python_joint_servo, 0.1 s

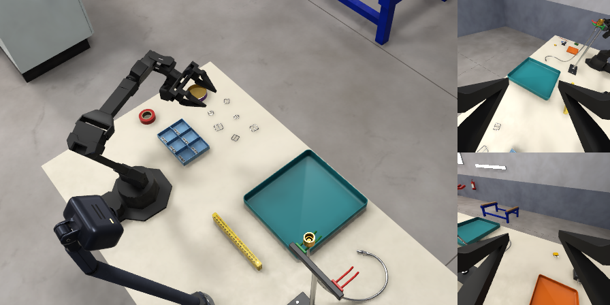R joints -85 -50 142 78 108 75, 253 -499 1169, 90 39 -19, 42 -89 16, 66. L joints -28 -23 114 64 90 95, 354 419 1182, 41 -80 -44, -86 -50 10, 66. Camera -95 -537 2342, 27 52 -81, 82 -57 -10
right.servo_j([-1.484, -0.872, 2.473, 1.362, 1.878, 1.314])
right.gripper.move(0.066)
left.servo_j([-0.487, -0.401, 1.991, 1.114, 1.571, 1.661])
left.gripper.move(0.066)

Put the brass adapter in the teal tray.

left.servo_j([-0.290, -0.304, 1.860, 1.056, 1.503, 1.740])
